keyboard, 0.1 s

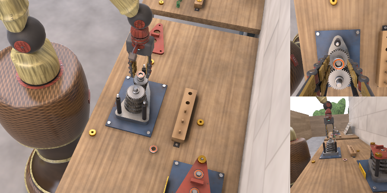R -17 1014 867, 0 100 0, 96 0 -28, 43. Camera 2018, 0 80 59, 100 0 0

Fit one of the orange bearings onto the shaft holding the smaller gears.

> r2
